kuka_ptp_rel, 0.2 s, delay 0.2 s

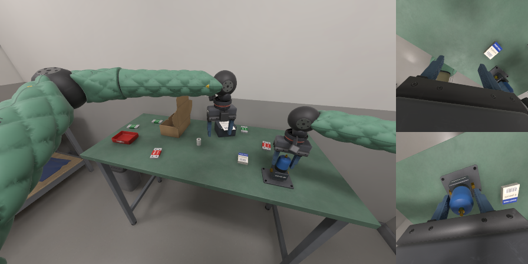R joints -41 94 45 136 94 -90 78, 496 -433 993, 0 0 -100, 49 87 0, 57. L joints 105 12 -91 104 -76 88 -89, 625 -187 1091, 0 0 -100, 0 -100 0, 81. Torso joints 621. Base. Head -9 31. Camera 150 -20 1403, 84 -13 -53, -15 -99 0

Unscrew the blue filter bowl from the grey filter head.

R: PTP_REL {A1 1.25, A2 -0.06, A3 -1.28, A4 0.11, A5 -0.26, A6 0.21, A7 20.83}
R: GRIP(57.2)
